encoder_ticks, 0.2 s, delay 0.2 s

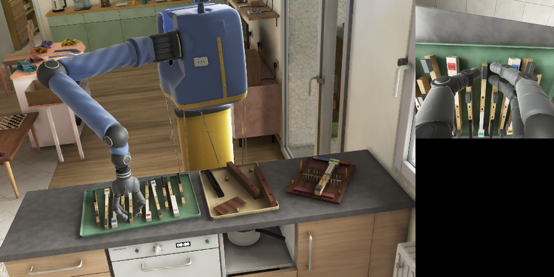R joints 101 65 -125 105 -65 -3 -136, 663 -532 45, 1 -3 -100, -10 -99 3, 18, tips 0 -20 176, 15 20 178, -15 20 178. Torso joints 854. Base. Camera 2220 -521 1131, -87 19 -45, 26 96 -8
3201,2786,624,3238,1304,2010,496,18,0,-20,176,15,20,178,-15,20,178,854,0,0,2048

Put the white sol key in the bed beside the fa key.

3198,2786,624,3237,1306,2008,496,19,0,-22,177,15,20,178,-15,20,178,854,0,0,2048
